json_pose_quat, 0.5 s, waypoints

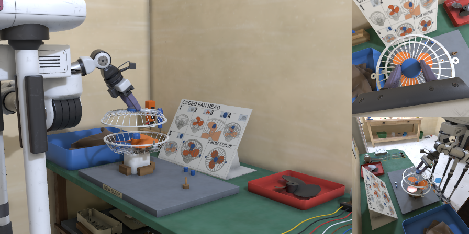R 667 281 287, 59 -5 -81, -8 -100 0, 50. Base. Camera -232 -1105 530, 61 77 -17, 78 -62 0
{"arm": {"position": [0.667, 0.281, 0.287], "rotation": [0.014, 0.950, -0.039, 0.308], "gripper": 0.050}, "base": [0.000, 0.000, 0.000]}

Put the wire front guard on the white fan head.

{"arm": {"position": [0.667, 0.295, 0.281], "rotation": [0.012, 0.950, -0.038, 0.309], "gripper": 0.040}}
